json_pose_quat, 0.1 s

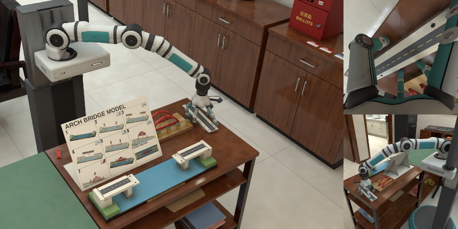R 522 547 16, 0 0 -100, -13 -99 0, 88, tips 0 -52 146, 113 -37 129, 30 42 146, -31 42 146, -112 -36 130. Base. Camera 1838 -692 1310, -64 51 -58, 59 80 5
{"arm": {"position": [0.522, 0.547, 0.016], "rotation": [0.002, 0.998, -0.064, -0.002], "gripper": 0.088, "thumb": [0.000, -0.052, 0.146], "index": [0.113, -0.037, 0.129], "middle": [0.030, 0.042, 0.146], "ring": [-0.031, 0.042, 0.146], "little": [-0.112, -0.036, 0.130]}, "base": [0.000, 0.000, 0.000]}

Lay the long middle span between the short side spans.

{"arm": {"position": [0.522, 0.547, 0.014], "rotation": [0.001, 0.998, -0.065, -0.001], "thumb": [0.000, -0.052, 0.147], "ring": [-0.030, 0.042, 0.147], "little": [-0.113, -0.037, 0.129]}}
